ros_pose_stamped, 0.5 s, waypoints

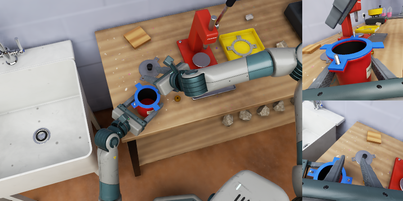R 628 104 153, 59 42 -69, 58 -81 0, 48. L 577 115 43, 69 -67 -26, -70 -72 0, 89. Base. Camera 76 168 1055, 44 -5 -90, -9 -100 1
right_pose: {position: {x: 0.6284, y: 0.1039, z: 0.1528}, orientation: {x: -0.875, y: -0.281, z: -0.376, w: 0.120}}
right_gripper: {position: 0.0477}
left_pose: {position: {x: 0.5767, y: 0.1155, z: 0.0428}, orientation: {x: 0.734, y: -0.298, z: 0.565, w: 0.230}}
left_gripper: {position: 0.0887}
base: {forward: 0.0000, left: 0.0000, turn_left: 0.000}

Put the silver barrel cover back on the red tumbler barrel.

right_pose: {position: {x: 0.7385, y: 0.1034, z: 0.0864}, orientation: {x: -0.827, y: -0.394, z: -0.361, w: 0.175}}
left_pose: {position: {x: 0.5767, y: 0.1153, z: 0.0430}, orientation: {x: 0.735, y: -0.297, z: 0.564, w: 0.230}}
left_gripper: {position: 0.0788}
base: {forward: 0.0000, left: 0.0001, turn_left: 0.000}
